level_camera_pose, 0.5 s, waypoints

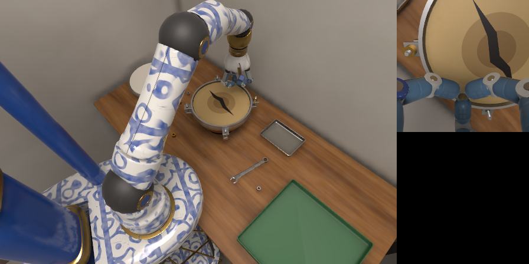R 91 682 664, -1 100 0, -90 -1 44, 9, tips 0 -13 132, 11 6 132, -11 6 132. Base. Camera 1642, -6 83 55, 100 7 0
R523670416499600500410499544009t500500500i500500500m500500500 B500500500

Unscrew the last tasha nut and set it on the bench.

R492675421499600500410499544000t500503498i495497497m504497497
